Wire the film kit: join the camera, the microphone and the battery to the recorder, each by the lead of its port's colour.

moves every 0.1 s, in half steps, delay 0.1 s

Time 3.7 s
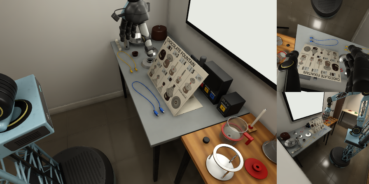C546 R493592412500600500447500585152t500408676i530590678m500590678r470590678e401477356

hold
B504500500
B515500500
B530500500
B544500500
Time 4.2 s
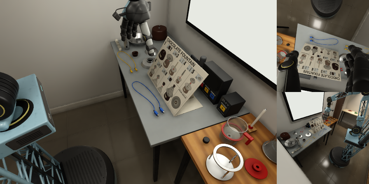C546 R498591415501600500447500585152t500408676i530590678m500590678r470590678e405477359

B554500499
B561500499
B564500499
B562500500
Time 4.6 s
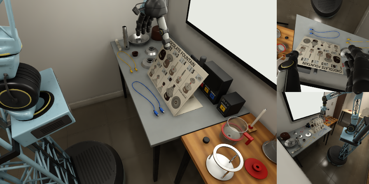C546 R518592427500600500447500585152t500408676i530590678m500590678r470590678e425477372

B556500499
B545500499
B532500500
B517500500
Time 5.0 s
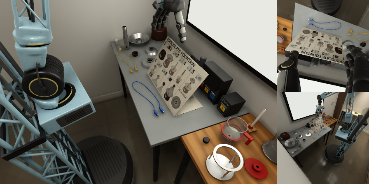C546 R535592438500600500447500585152t500408676i530590678m500590678r470590678e442477382

hold
hold
hold
hold
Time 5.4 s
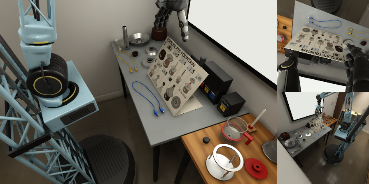C546 R535592438500600500447500585152t500408676i530590678m500590678r470590678e443477383

hold
hold
R508504502497516498500t500502500i500498500m500498500r500498500
R518510506493530496500t500506500i500494500m500494500r500494500
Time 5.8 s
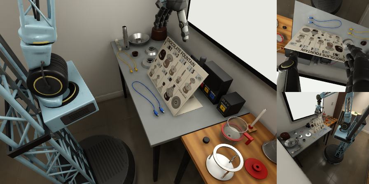C546 R536592438501600499450501587152t500408676i530590678m500590678r470590678e443478383

R524514507489538496500t500509500i500491500m500491500r500491500
R527512506489540496500t500510500i500490500m500490500r500490500
R524512507489540496500t500510499i500490499m500490499r500490499
R524512507489538496500t500508499i500490499m500490499r500490499
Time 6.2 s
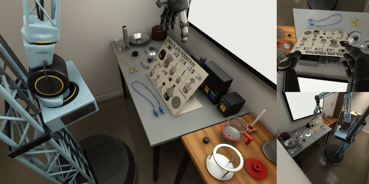C546 R541595439502600491476509597135t500419676i530577679m500577679r470577679e448480388

R524512507488538497500t500507500i500490500m500490500r500490500
R525512505489538498500t500506500i500490500m500490500r500490500
R525514505488540500500t500507500i500489500m500489500r500489500
R525512505488538500500t500508500i500488500m500488500r500488500
